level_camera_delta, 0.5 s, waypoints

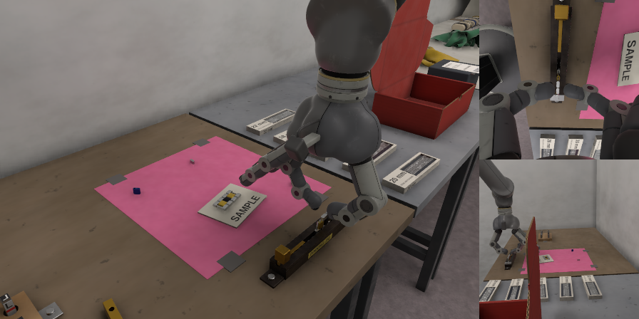R 121 331 436, -1 100 1, -72 -1 70, 12, tips 0 -19 158, 30 124 158, 0 17 160, -30 123 159. Base. Camera 379, 0 49 87, 100 0 0

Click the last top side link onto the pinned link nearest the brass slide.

R425495578501568501501t500500500i500500500m500499500r500503497 B500500500
